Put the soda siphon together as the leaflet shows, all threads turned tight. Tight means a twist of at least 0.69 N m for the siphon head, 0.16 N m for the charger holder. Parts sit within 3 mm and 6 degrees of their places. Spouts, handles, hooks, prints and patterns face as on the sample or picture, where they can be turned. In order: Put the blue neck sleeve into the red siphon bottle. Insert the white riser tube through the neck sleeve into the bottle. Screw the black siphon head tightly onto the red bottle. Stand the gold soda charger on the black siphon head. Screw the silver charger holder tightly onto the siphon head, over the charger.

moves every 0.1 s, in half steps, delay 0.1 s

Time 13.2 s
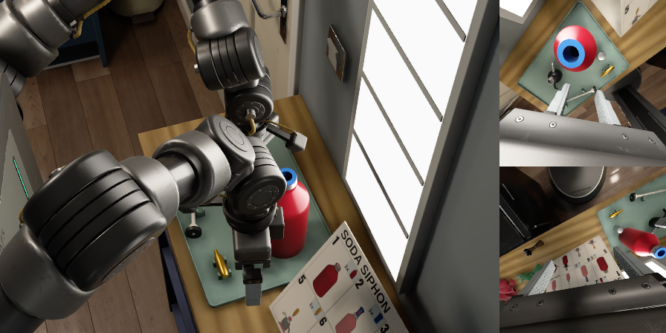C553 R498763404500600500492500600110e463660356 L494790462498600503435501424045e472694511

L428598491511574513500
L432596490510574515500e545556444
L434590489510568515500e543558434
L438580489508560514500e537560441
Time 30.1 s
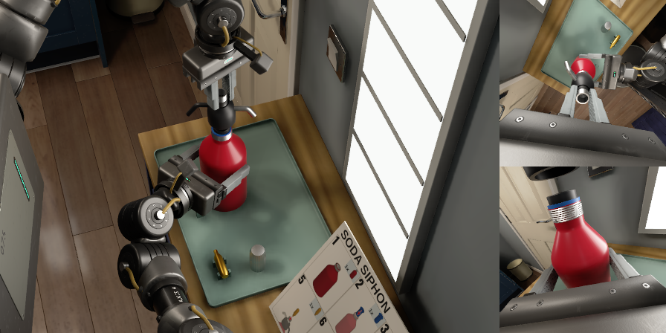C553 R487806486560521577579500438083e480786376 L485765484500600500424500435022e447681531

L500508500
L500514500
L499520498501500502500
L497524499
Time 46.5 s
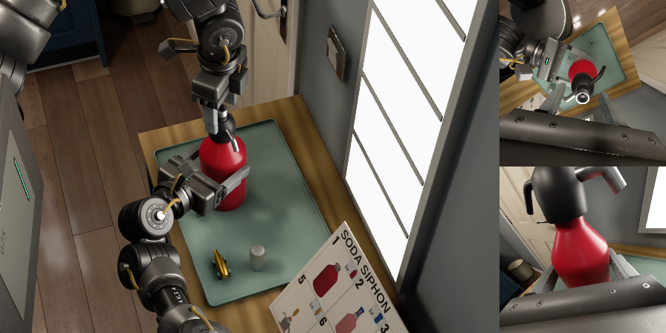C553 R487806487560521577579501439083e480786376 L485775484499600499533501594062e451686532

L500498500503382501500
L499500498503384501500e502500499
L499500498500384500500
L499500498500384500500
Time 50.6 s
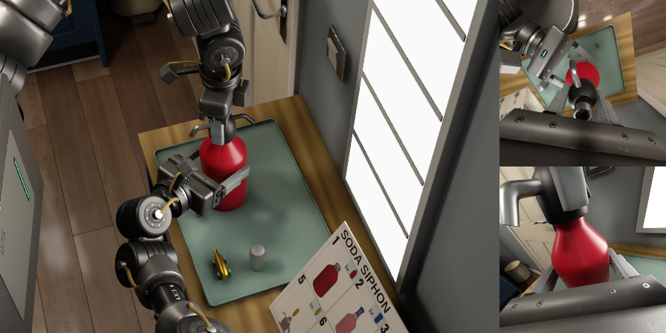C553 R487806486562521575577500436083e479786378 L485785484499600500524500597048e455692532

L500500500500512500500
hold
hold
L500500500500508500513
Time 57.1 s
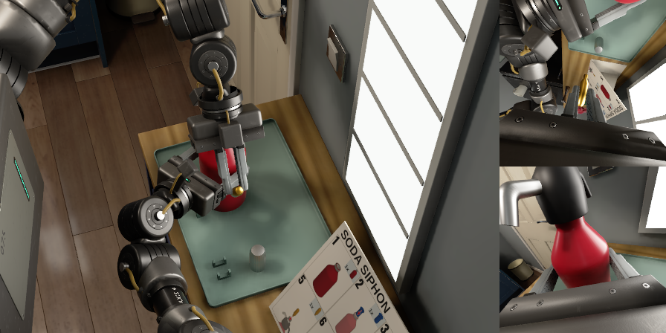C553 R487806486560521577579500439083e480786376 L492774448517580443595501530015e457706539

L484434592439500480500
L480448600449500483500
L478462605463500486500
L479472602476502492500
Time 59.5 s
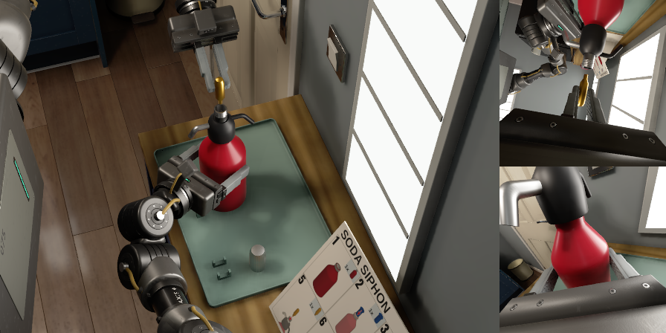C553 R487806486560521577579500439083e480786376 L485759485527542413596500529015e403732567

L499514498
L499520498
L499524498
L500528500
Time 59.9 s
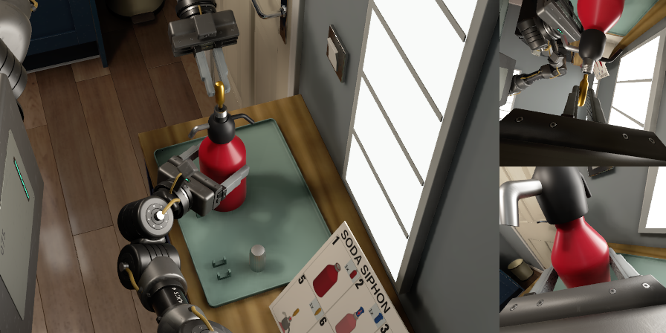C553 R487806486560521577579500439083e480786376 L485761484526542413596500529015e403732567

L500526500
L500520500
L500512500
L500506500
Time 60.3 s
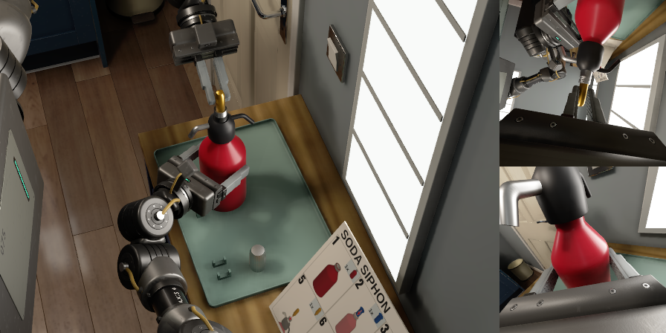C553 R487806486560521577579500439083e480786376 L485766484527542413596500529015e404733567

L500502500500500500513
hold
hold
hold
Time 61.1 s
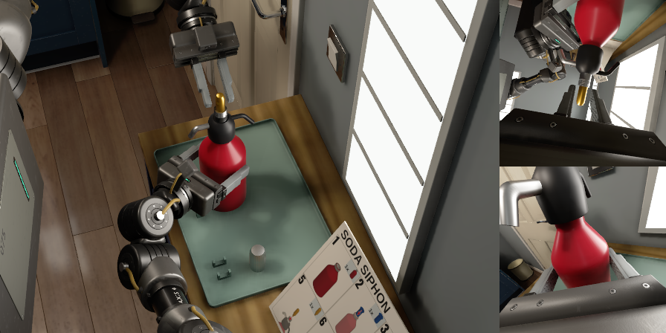C553 R487806486560521577579500439083e480786376 L485767484527542413596500529028e404733567

L506460483513492518500e528472496
L511452468521486528500e552450491
L521460447527480537500
L529482431532476544500
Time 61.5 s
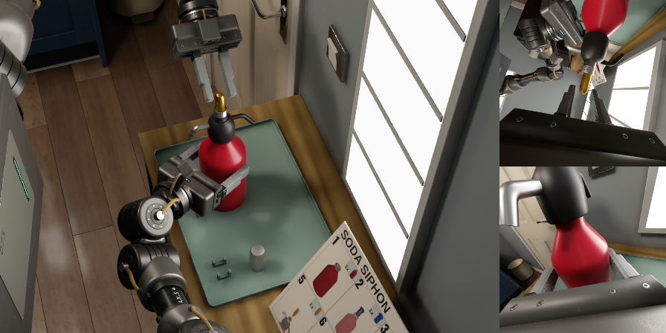C553 R487806486560521577579500439083e480786376 L486761481526552418593509535028e409728566

L533518419534472545500
L536548414536468544515
L533568417536466540500e647426403
L531580424538464537500e645438385
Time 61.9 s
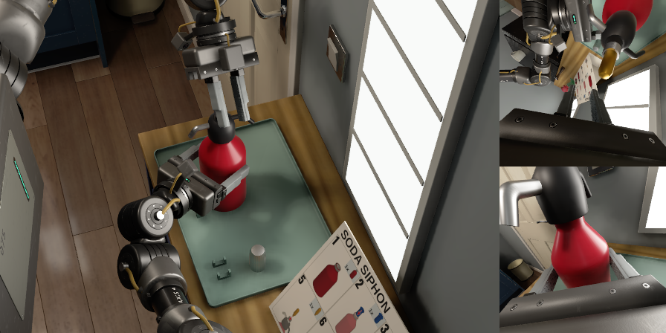C553 R487806486560521577579500438083e480786376 L492763466520576438579525555028e435712556

L528588432539462534500e637454371
L526596439540460532500e630478358
L521602449540458527500e615492353
L517606459541458523500
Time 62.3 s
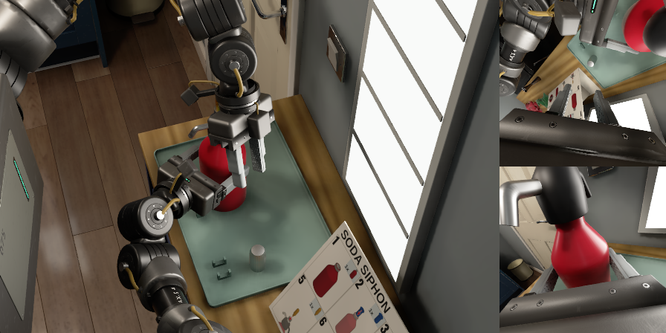C553 R487806486560521577579500438083e480786376 L498780452511593465555523580043e464703530

L510610470538462520500
L507606480534468515500
L505592490525476510500
L502570495515484505500
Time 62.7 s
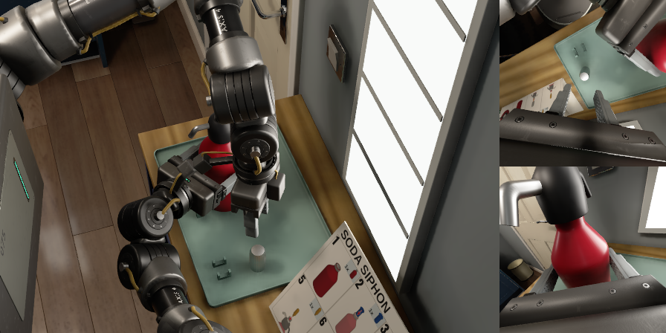C553 R487806486560521577579500438083e480786376 L501802445502600493529506595043e481708503

L500542500
L498518501502498499500
L500504500
hold
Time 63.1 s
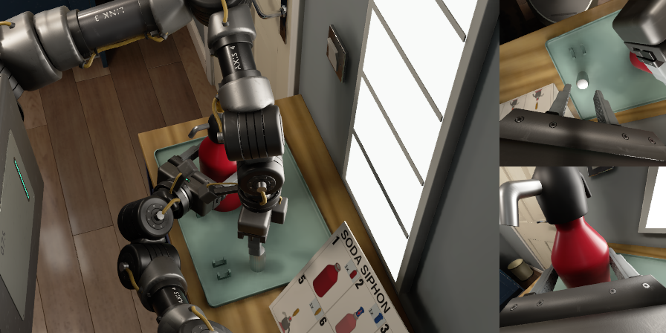C553 R487806486560521577579500439083e480786376 L501812445500600500522500598043e485715497

hold
L500500500
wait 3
L500504500
L500510500
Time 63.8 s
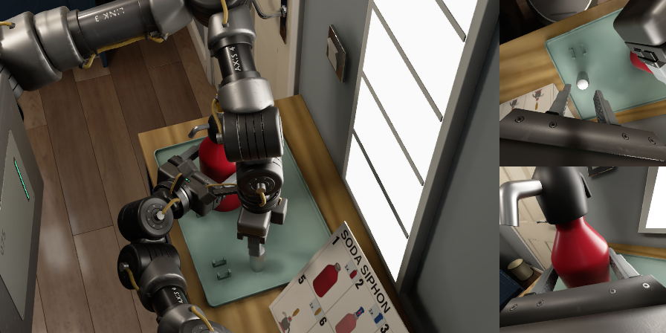C553 R487806486560521577579500439083e480786376 L501812445500600500522500597043e485715496

L500520500
L500530500
L500540500e506522493
L500546500
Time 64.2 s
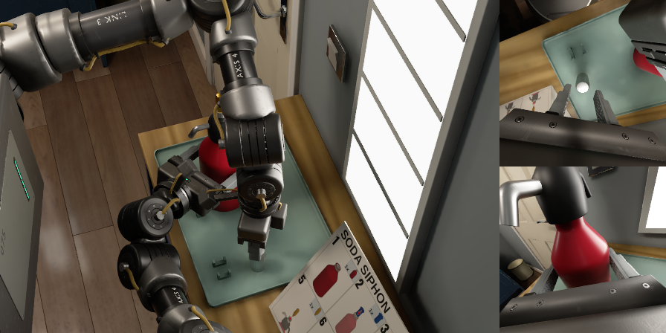C553 R487806486560521577579500439083e480786376 L501817445500600500522500597043e486718496

L499542498
L499536498
L499522498
L500514500
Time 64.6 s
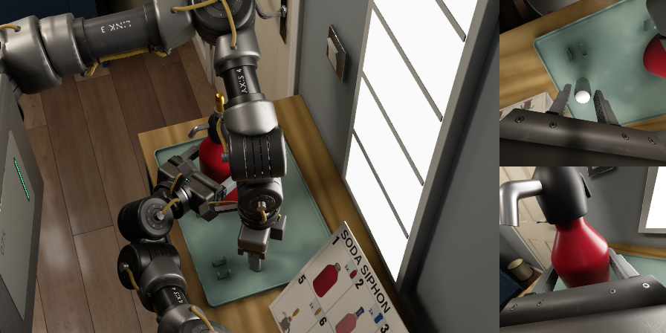C553 R487806486560521577579500439083e480786376 L501825444500600500522500597043e487723495

hold
L500502500500500500483
L500498500
hold
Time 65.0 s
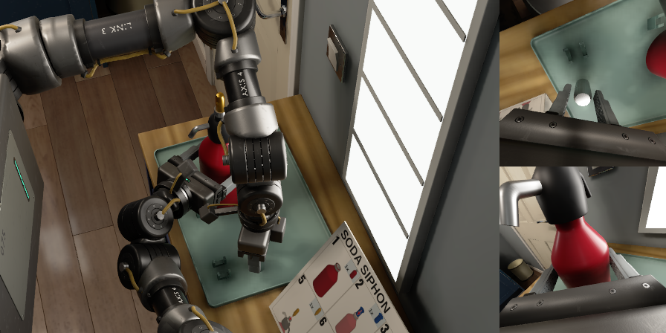C553 R487806486560521577579500439083e480786376 L501826444500600500522500597036e487725495

L500498500
L500498500
L500498500500500500497
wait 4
L501490502500492500500
L503476503500482500500
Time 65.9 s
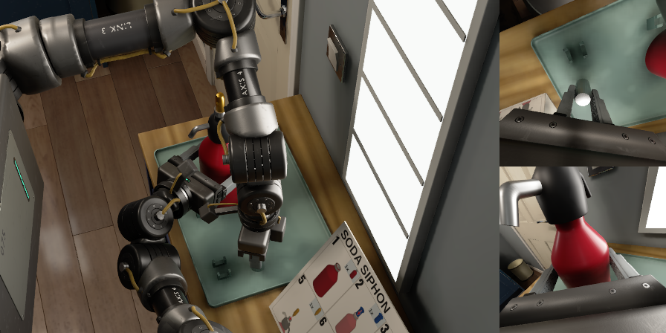C553 R487806486560521577579500439083e480786376 L501826445500600500522500598029e487725495

L507452506500466500500
L510432509500450500500
L512414515500434500500
L513404517500424500500
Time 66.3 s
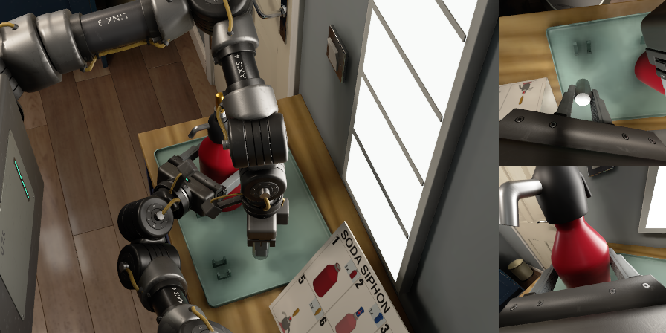C553 R487806486560521577579500439083e480786376 L503816446500600500495500600029e486720497

L512398519500420500500e476434522
L508398521501422502500e470416516
L505396524500420500500e465414515
L499398526500420500500e459414516
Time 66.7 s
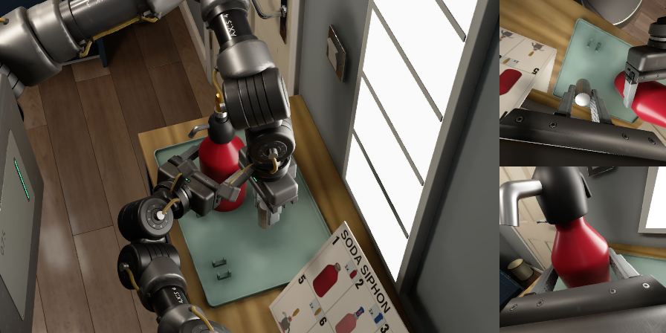C553 R487806486560521577579500439083e480786376 L505795450500600500443500582029e481707502

L492402529500422500500e456422519
L489404532501422502500e448420520
L482406537501420502500e443426524
L474410540500422500500e437428526
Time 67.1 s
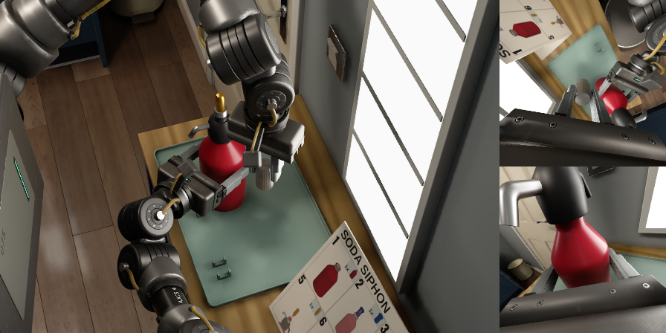C553 R487806486560521577579500439083e480786376 L503775456500600500408500540029e472690506

L466414545500420500500e434440536
L459418550500420500500e431444537
L455428556501420502500e426452541
L453436561501422502500e419452541
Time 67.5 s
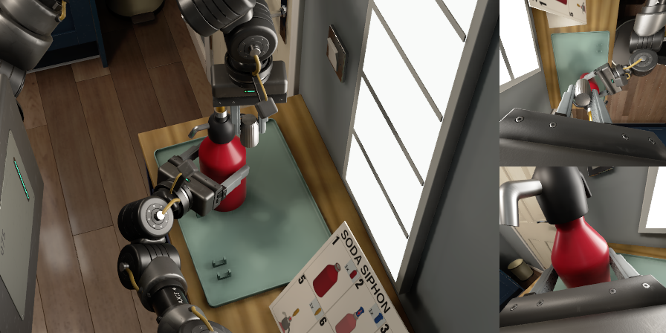C553 R487806486560521577579500439083e480786376 L496758466500600500401500485029e459677512

L453454567500424500500e425468546
L456472570500428500500e434484551
L467490560501442502500
L478502545501458502500
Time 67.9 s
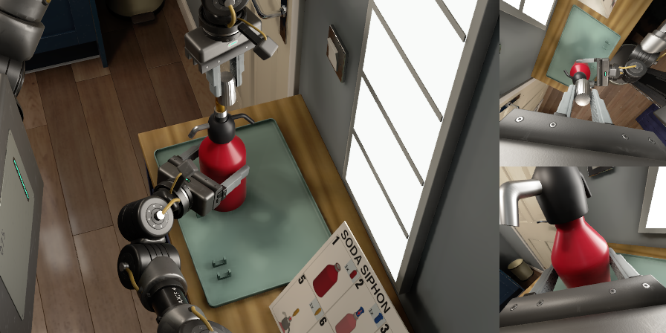C553 R487806486560521577579500439083e480786376 L487750479500600500422500438029e443670522

L490504525500476500500
L495502510
hold
hold
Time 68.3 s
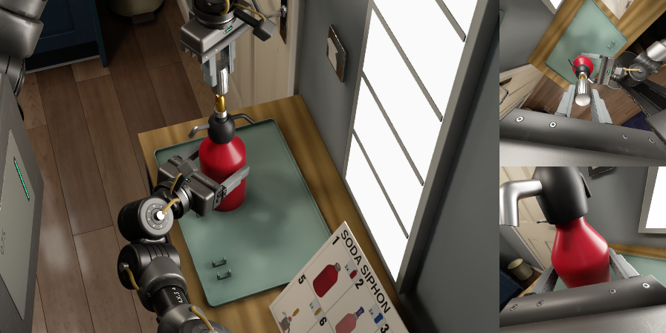C553 R487806486560521577579500439083e480786376 L485750484500600500432500427029e440672528

L500500500501500502500
L500500500
hold
hold
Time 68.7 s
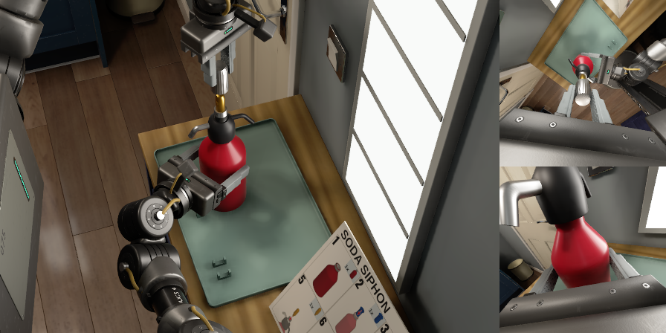C553 R487806486560521577579500439083e480786376 L485750484499600500432500427029e440672527

hold
L500502500
L500504500
L500510500
L499514498
L499522498
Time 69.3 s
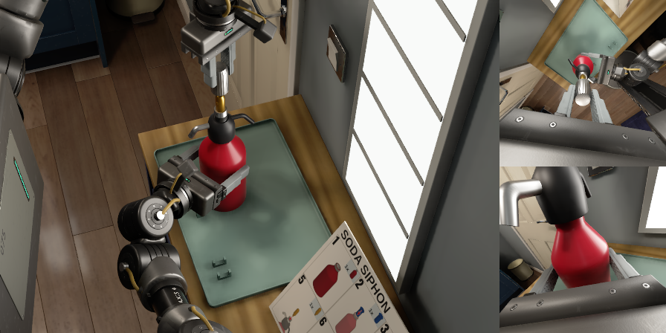C553 R487806486560521577579500439083e480786376 L485751484499600500432500427029e440672527

L500530500
L500538500
L500542500
L500540500
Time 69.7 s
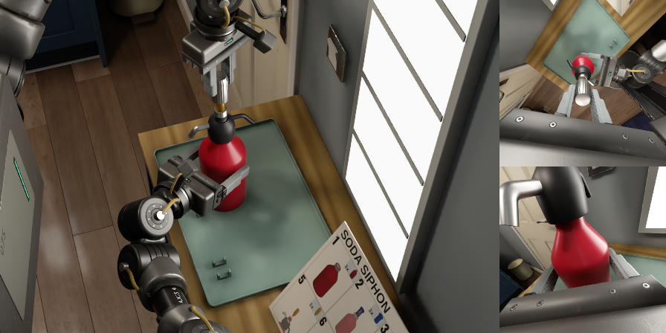C553 R487806486560521577579500439083e480786376 L485757484499600500432500427029e443675529

L500534500
L499524498
L499514498e504500499
Le499496498
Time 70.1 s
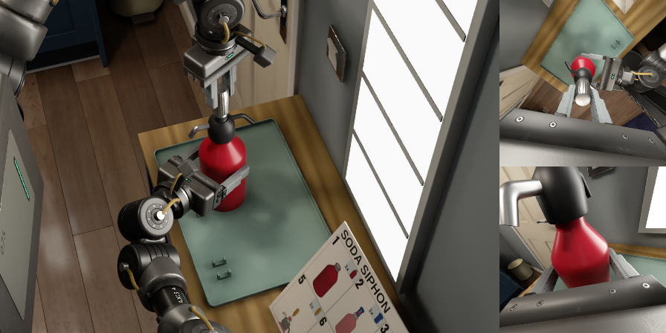C553 R487806486560521577579500439083e480786376 L485764484499600500432500427029e446679530

L500502500501502497500
L500502500502514499500
L500502500500534500500
L500502500500566500500
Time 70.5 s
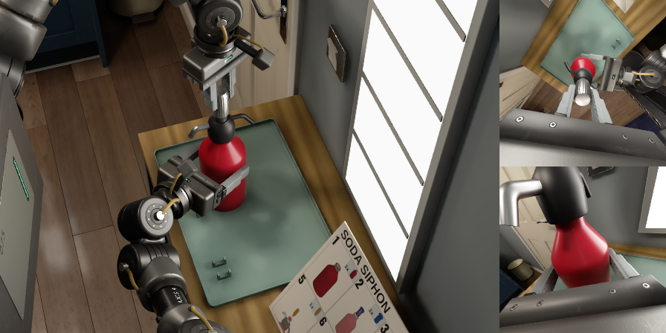C553 R487806486560521577579500439083e480786376 L485765484500600500429500429029e446679530

L500502500500596500500e499496496
L500502500500612500500
L500502500500616500500
L500502500500616500500e499496496
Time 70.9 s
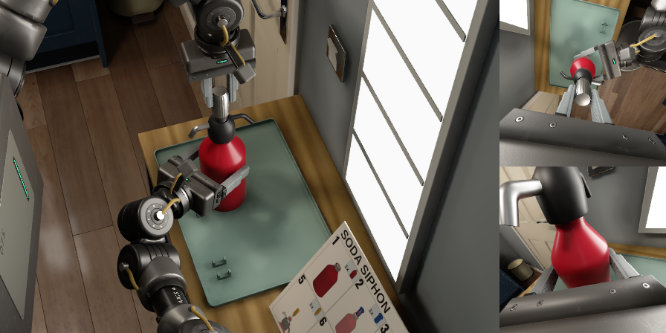C553 R487806486560521577579500439083e480786376 L485765484500600500402500480029e445678530

L500502500500616500500
L499500498500614500500
L500500500500614500500e498494494
L500500500500614500500
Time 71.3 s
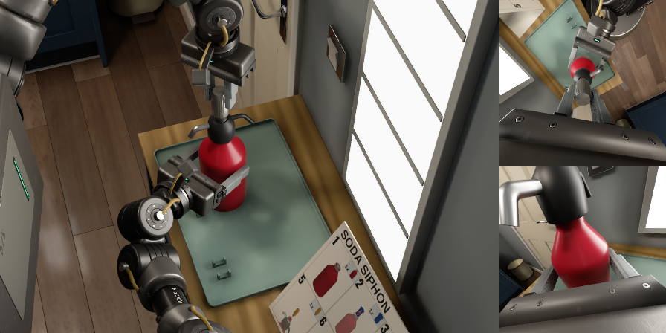C553 R487806486560521577579500439083e480786376 L485765484500600500418500557029e445678529

L499500498500614500500
L500500500502614499500e498496494
L500500500500614500500
L498500501501616502500
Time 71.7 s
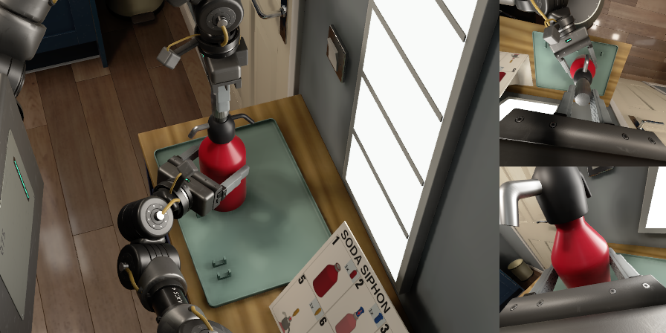C553 R487806486560521577579500439083e480786376 L485765484500600500483500598029e445677529

L498500501500614500500e508510503
L500500500500614500500
L500500500500616500500
L500500500502614499500
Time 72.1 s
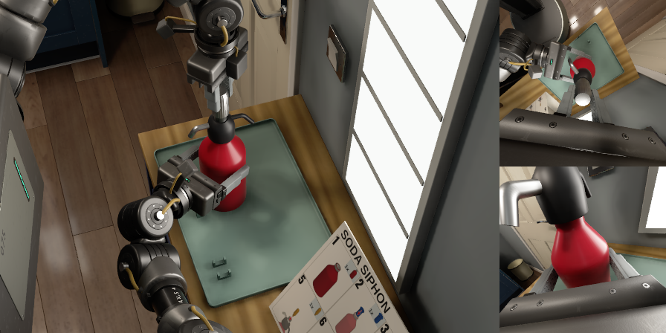C553 R487806486560521577579500439083e480786376 L485765484500600500559500581029e445678529

L500500500502616499500
L500500500500614500500e498494494
L500500500500614500500
L500500500500614500500
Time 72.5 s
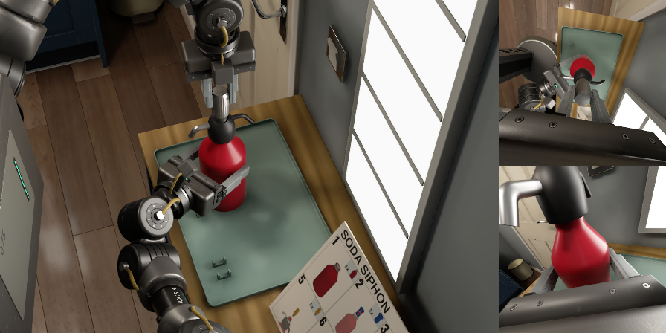C553 R487806486560521577579500439083e480786376 L485765484500600500599500514029e445678529

L500500500502614499500e498494494
L500500500500614500500
L500500500500612500500
L500500500500586500500
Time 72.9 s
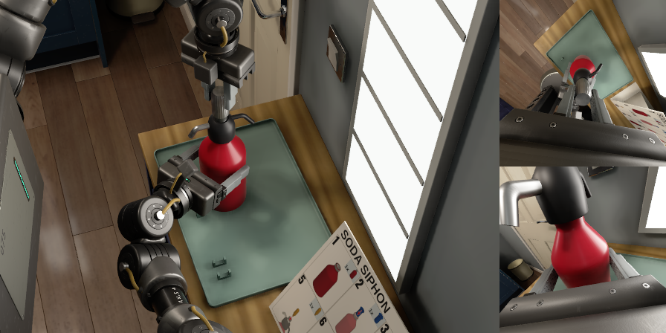C553 R487806486560521577579500439083e480786376 L485765484500600500579500439029e445676528

L500498500502554499500e499492492
L500498500502526499500
L500498500500510500500
hold
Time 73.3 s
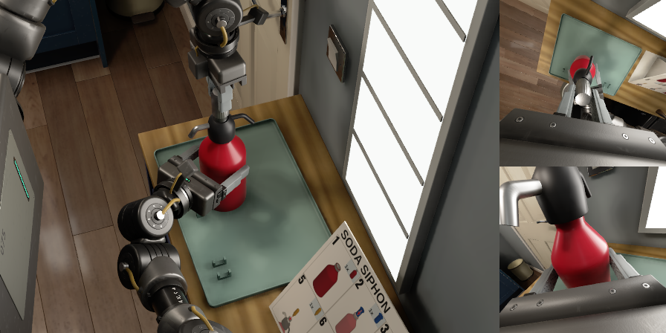C553 R487806486560521577579500439083e480786376 L485765484500600500545500411029e444676528

hold
hold
L500500500500486500511
L500500500500466500500
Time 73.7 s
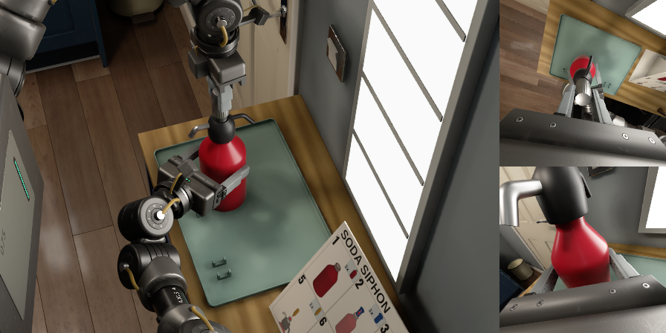C553 R487806486560521577579500439083e480786376 L485765484500600500545500411029e444676528

L500500500500432500500
L500500500500404500500e502502499
L500500500500390500500
L500498500500386500500
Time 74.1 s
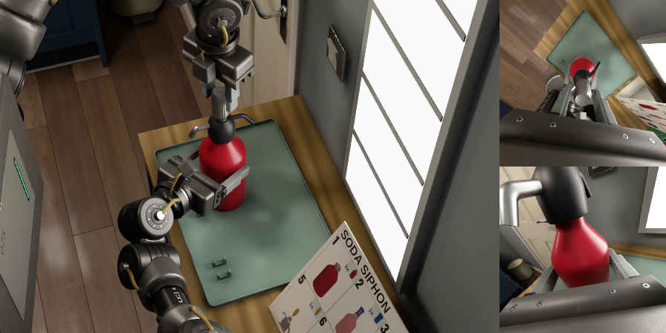C553 R487806486560521577579500439083e480786376 L485765484500600500583500445040e445676528

L500498500500384500500e503504501
L500500500500384500500
L499500498500386500500
L499500498500386500500e501502502
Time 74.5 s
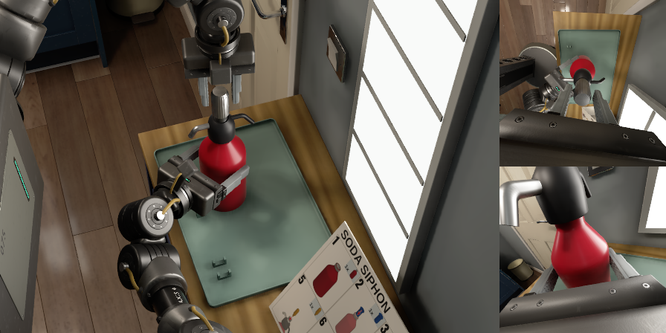C553 R487806486560521577579500439083e480786376 L485765484500600500598500522040e445677529

L500500500499384498500
L500500500499386498500
L500500500500386500500e503504501
L500500500500384500500
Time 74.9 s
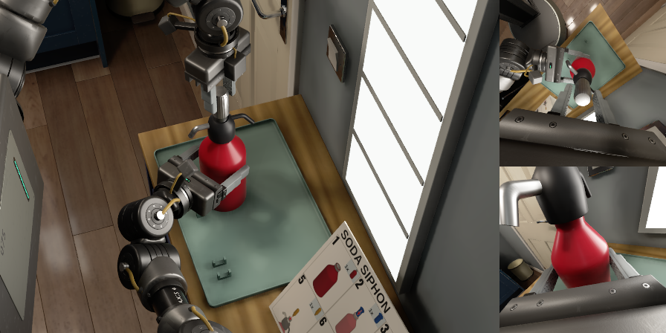C553 R487806486560521577579500439083e480786376 L485765484500600500552500585040e445679530

L499498498500386500500
L497498499500384500500e503502501
L500500500500384500500
L500500500500386500500
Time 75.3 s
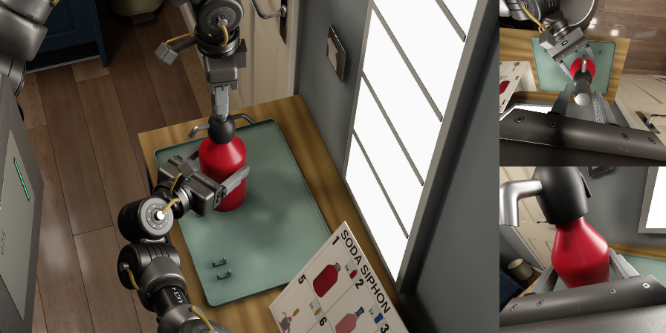C553 R487806486560521577579500439083e480786376 L485765484500600500474500597040e446679530

L500500500500384500500e503504501
L500500500500384500500
L499500498500386500500
L499500498500386500500e500502500
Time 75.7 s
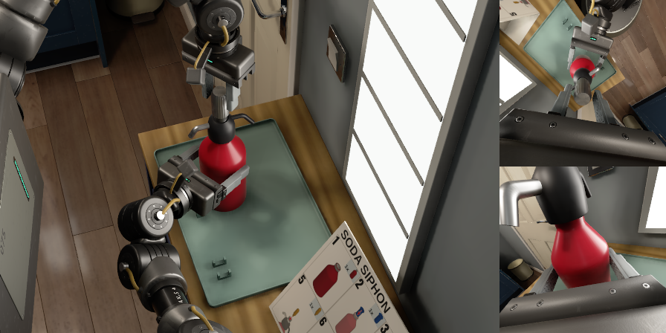C553 R487806486560521577579500439083e480786376 L485765484500600500412500548040e446680531

L500500500500386500500
L500498500500386500500
L500498500500384500500e503502501
L500500500500390500500
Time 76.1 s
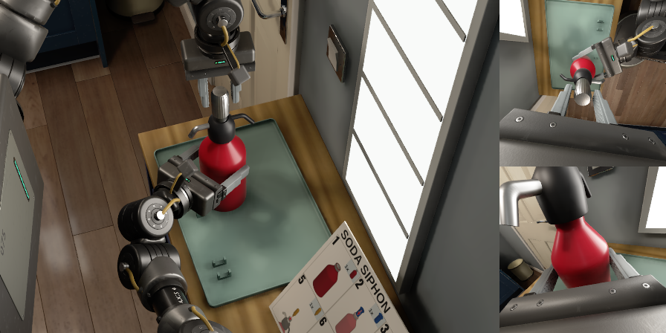C553 R487806486560521577579500439083e480786376 L485765484500600500404500471040e447681531

L500500500500416500500
L500500500500446500487
L500500500500488500500
L499500498500524500500
